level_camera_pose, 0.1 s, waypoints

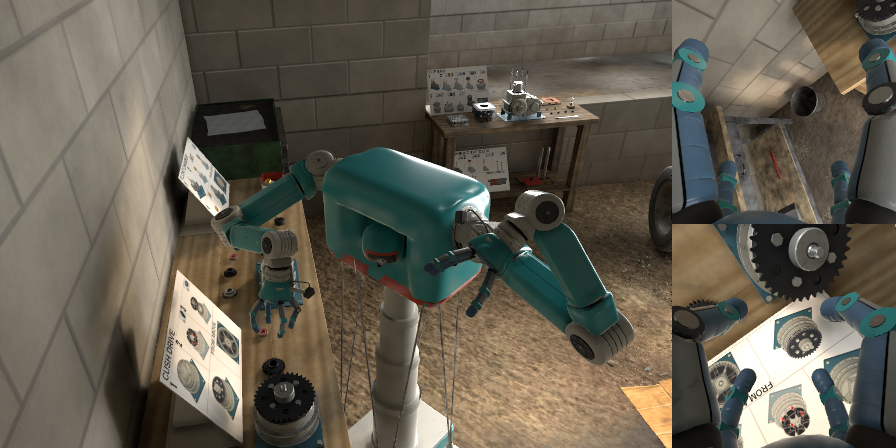R -187 910 996, -11 94 -33, -89 -24 -38, 74, tips 0 -43 123, 43 0 123, 0 44 123, -44 0 123. L 192 622 766, -74 61 -29, -27 12 95, 126, tips 0 73 123, 73 0 123, 0 -73 123, -73 0 123. Base. Camera 1161, -2 52 85, 100 3 0
R453727499489594467411476462074t500500500i500500500m500500500r500500500 L548656442426561471473512595126t500500500i500500500m500500500r500500500 B500500500

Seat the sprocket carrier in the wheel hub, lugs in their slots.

R452724510487593466414473457074 L548656441426561471473513595126 B501500500
